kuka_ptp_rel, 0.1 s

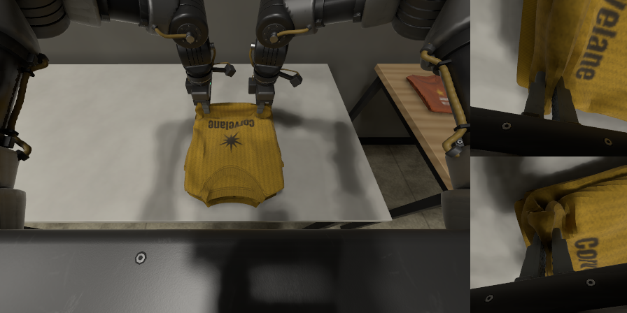R joints 107 8 -116 88 -66 14 80, 567 -84 109, 7 0 -100, -100 0 -7, 10. L joints 108 9 -117 89 -65 14 -100, 567 95 109, 7 -1 -100, -100 0 -7, 10. Torso joints 683. Base. Head 0 60. Camera 117 0 562, 50 0 -87, 0 -100 0

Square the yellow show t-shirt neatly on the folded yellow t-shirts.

R: PTP_REL {A1 0.87, A2 0.50, A3 0.82, A4 1.41, A5 -0.73, A6 0.79, A7 0.76}
R: GRIP(4.6)
L: PTP_REL {A1 0.90, A2 0.11, A3 0.64, A4 0.87, A5 -0.96, A6 1.33, A7 0.57}
L: GRIP(5.2)
